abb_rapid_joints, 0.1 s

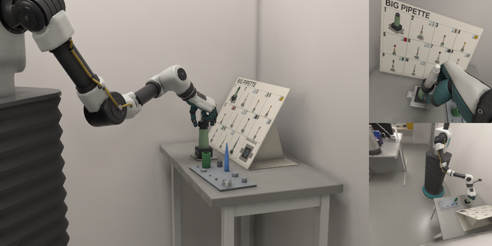R joints 27 12 77 -13 -67 67, 602 -381 131, 33 16 -93, 49 -87 2, 27, tips 14 17 124, 15 75 125, 6 43 70, -10 40 62, -22 40 56. Torso joints 388. Base. Camera -945 -1038 468, 89 42 -20, 43 -90 -1
MoveAbsJ [26.5,11.9,77.3,-12.9,-66.6,67.1], vmax, fine, tool0;
g_MoveTo 27.3;
Set_thumb [14.3,17.0,124.2];
Set_index [15.0,75.5,125.0];
Set_middle [6.5,43.2,70.4];
Set_ring [-9.7,40.4,61.8];
Set_little [-21.7,39.9,55.8];
Set_torso [388.2];
Set_base [0.0,0.0,0.0];

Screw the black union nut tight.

MoveAbsJ [25.3,19.6,80.0,11.7,-61.9,42.1], vmax, fine, tool0;
g_MoveTo 26.2;
Set_thumb [15.3,19.5,124.2];
Set_index [15.1,72.8,125.0];
Set_middle [6.5,43.2,73.7];
Set_ring [-9.7,40.4,64.7];
Set_little [-21.2,39.4,58.7];
